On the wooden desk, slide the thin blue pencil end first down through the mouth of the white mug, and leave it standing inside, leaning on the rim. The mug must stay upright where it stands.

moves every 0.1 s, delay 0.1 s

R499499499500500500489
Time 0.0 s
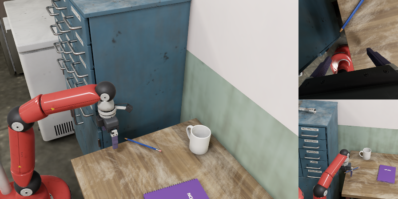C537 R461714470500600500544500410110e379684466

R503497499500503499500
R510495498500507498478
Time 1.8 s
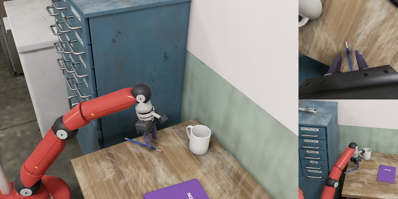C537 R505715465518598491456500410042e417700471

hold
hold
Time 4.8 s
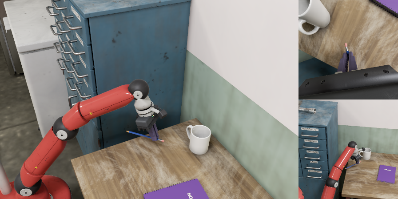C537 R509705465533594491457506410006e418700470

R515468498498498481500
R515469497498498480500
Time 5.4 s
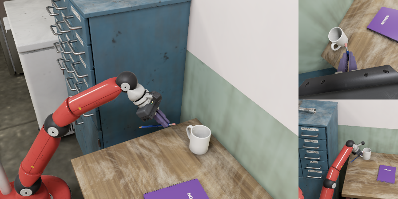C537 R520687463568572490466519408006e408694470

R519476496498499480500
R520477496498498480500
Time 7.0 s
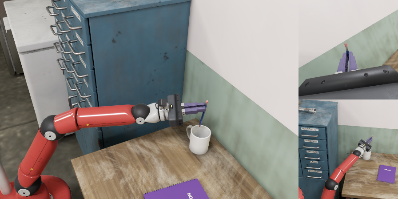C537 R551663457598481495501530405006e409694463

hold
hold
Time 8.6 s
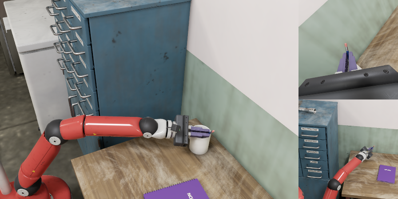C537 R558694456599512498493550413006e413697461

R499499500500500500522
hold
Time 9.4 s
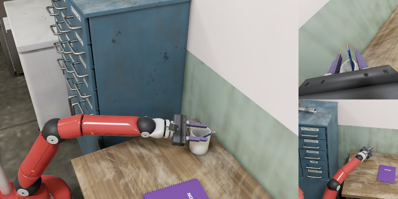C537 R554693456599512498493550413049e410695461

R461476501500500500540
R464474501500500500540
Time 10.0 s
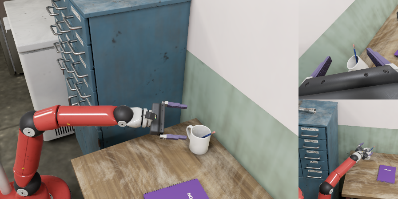C537 R535680457599511498493550413110e391687462

hold
R499498500
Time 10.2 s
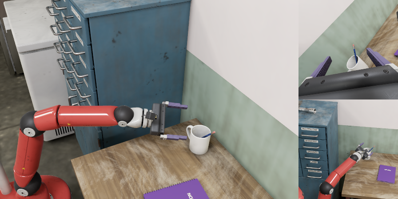C537 R536680457599512498493550413110e391687462

hold
hold
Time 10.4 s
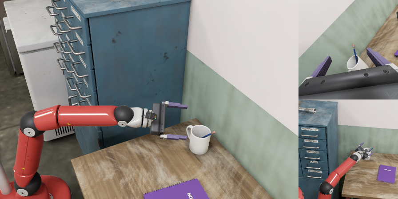C537 R536680457599512498493550413110e391687462

hold
hold
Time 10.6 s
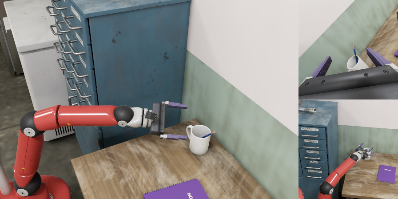C537 R536680457599512498493550413110e391687462

hold
hold
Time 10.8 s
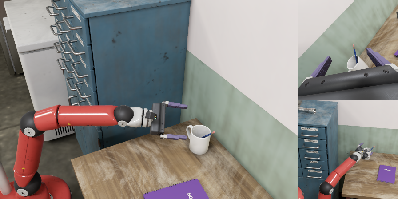C537 R536680457599512498493550413110e391687462

hold
hold
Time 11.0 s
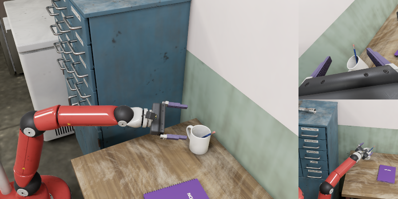C537 R536680457599512498493550413110e391687462

hold
hold
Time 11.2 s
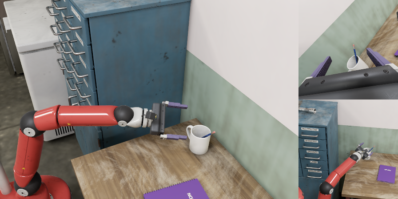C537 R536680457599512498493550413110e391687462

done
